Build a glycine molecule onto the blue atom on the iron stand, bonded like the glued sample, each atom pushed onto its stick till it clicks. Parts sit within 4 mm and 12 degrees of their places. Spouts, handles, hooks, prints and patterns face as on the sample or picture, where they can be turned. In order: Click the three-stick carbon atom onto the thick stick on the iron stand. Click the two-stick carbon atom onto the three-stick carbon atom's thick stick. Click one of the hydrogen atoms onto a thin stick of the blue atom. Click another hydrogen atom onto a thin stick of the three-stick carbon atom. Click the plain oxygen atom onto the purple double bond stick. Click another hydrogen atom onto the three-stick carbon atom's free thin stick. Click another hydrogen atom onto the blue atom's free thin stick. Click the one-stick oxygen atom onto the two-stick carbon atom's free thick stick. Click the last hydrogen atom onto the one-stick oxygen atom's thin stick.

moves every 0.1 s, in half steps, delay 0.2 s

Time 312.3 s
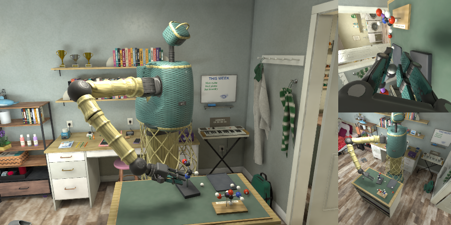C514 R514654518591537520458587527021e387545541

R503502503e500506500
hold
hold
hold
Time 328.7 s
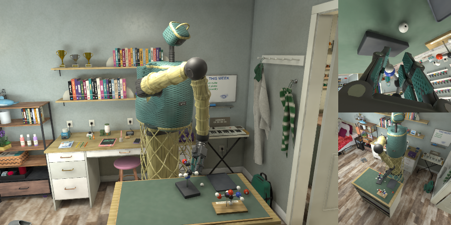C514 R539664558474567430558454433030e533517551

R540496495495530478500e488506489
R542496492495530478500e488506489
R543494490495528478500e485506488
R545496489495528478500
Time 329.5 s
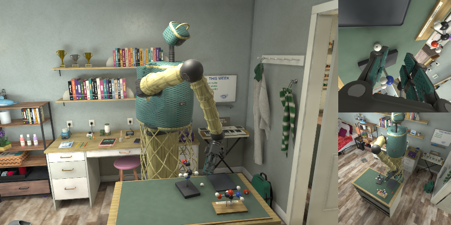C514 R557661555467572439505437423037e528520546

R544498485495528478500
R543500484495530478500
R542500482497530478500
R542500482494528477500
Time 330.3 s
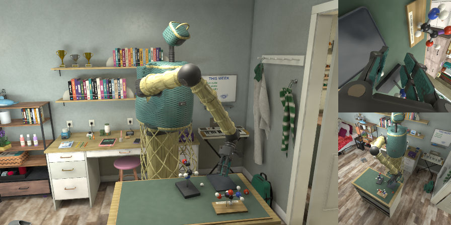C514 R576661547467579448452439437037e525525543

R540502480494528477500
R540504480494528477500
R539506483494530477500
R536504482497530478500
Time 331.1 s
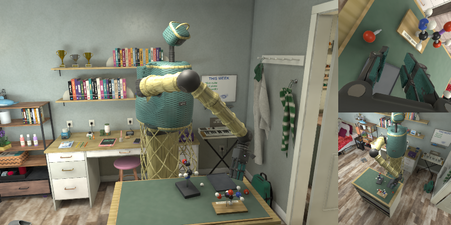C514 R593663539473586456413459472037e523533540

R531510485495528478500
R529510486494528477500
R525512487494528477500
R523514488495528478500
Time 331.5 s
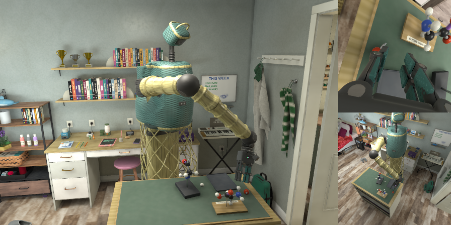C514 R599665535478588459404473495037e523538539

R520516489495530478500
R516518491495530478500
R509516495496526480500
R505514496496522482500
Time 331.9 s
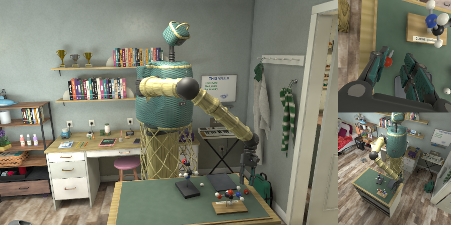C514 R604669533483590460402489518037e522542538

R504512499497516486500
R502508499497508492500
R500502500499504496500
hold
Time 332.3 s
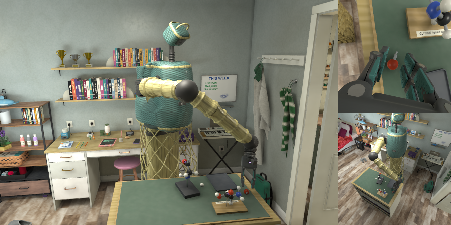C514 R605671532487590459405500530037e521544537

hold
hold
R497508499
R495518497
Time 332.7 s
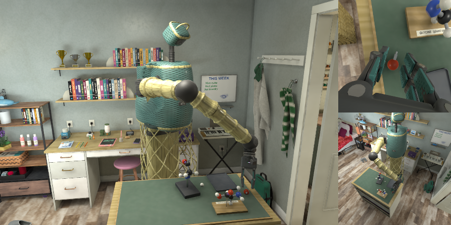C514 R605671532487591459405500531037e521544537

R494526496
R496530495
R497526497
R500518500
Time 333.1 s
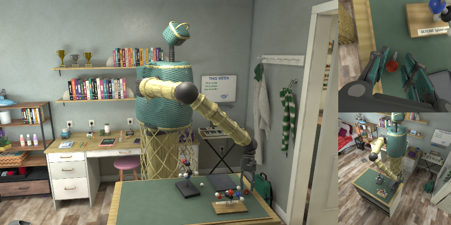C514 R604677531487591459405500531037e521547537

hold
hold
R500498500500500500464
hold
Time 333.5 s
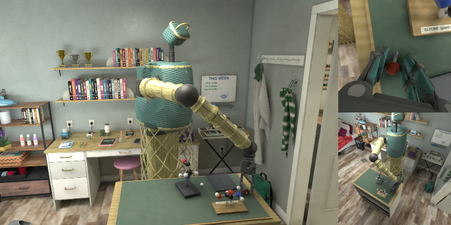C514 R604679531487591459405500530037e522549537

R500500500
hold
hold
hold
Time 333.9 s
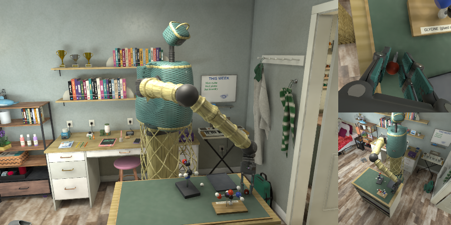C514 R604679531487591459405500530028e522549537

R498496501501504502500
R496492501501508502500
R494484500499516504500
R489476499500524506500
R483470499500530506500
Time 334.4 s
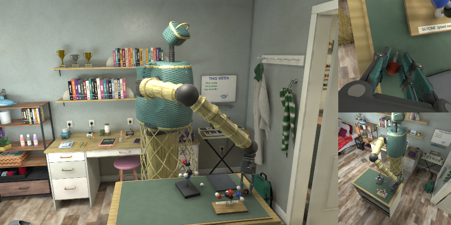C514 R603677531483590461407499537028e522549537

R477466499499534509500
R472464499499536511500
R470464499499536511500
R466464499499536509500
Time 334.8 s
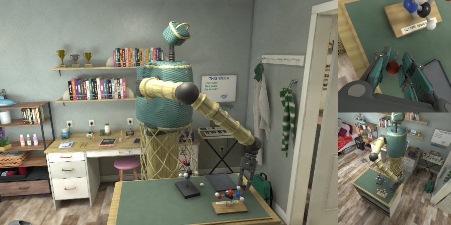C514 R598670531469589466419494558028e522546537

R462464500501536508500
R458464499501536508500
R458464499499536511500
R458464499499536511500
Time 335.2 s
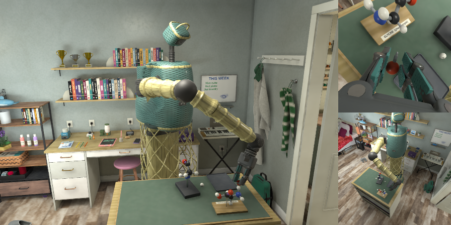C514 R590662531456587476438490578028e518543536

R458464499501536510500
R456464500501536508500
R453466499499536509500
R452466501499536511500
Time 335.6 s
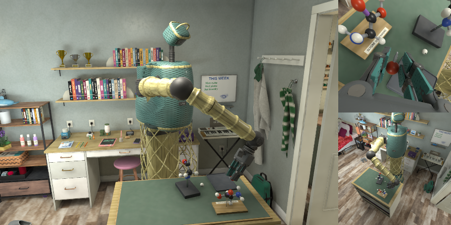C514 R580654531446583490462486591028e513539533

R452466501501536510500
R454466501501536508500
R454468501501536508500
R450468502501536510500
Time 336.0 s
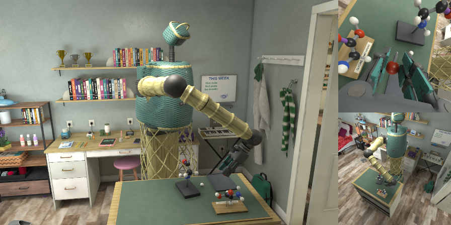C514 R570647531440580505488485598028e504536530

R452468501501536510500
R452468501499536509500
R452468501499536509500
R450470502501536510500
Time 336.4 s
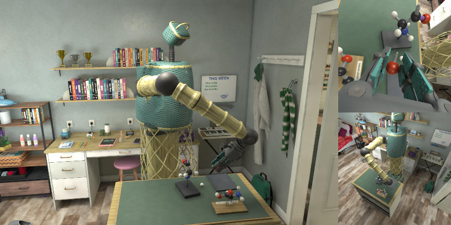C514 R559640531439576522516485598028e494532527

R453472503501536510500
R453472503501536508500
R453474503501536508500
R453476505501536510500
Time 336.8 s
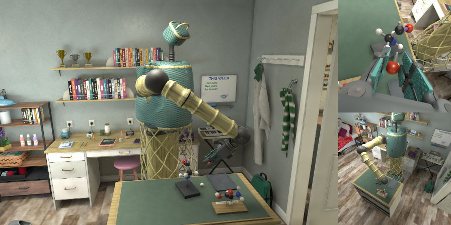C514 R549634532442572538543487589028e482529525

R455476504501536510500
R458476506501536508500e435492494
R458478506499536509500e429492496
R458482508499536509500e436492498
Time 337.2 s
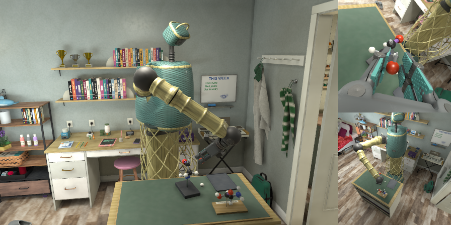C514 R539629533450568553566490574028e468526524

R461486509501536508500
R466488511501536508500
R468492513501536510500
R475498513501532508500
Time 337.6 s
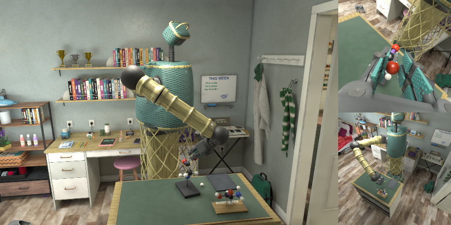C514 R530626535462566565584495554028e454524524

R483502512500526506500
R491502509499518504500
R497502505501512502500
R499500503501506502500
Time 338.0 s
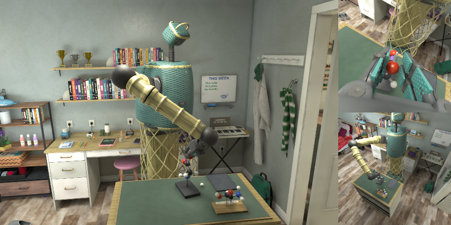C514 R526626537473564572593500536028e446523524

hold
hold
hold
R501506504498500501500
R500512506
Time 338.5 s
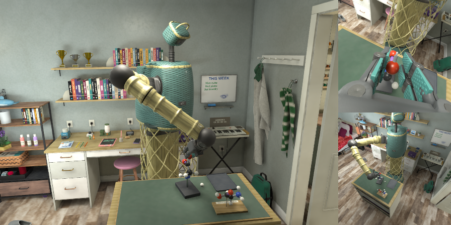C514 R525626537474564573594500533028e445524524

R498512507497500499500
R499510504
R499508504
R499508504
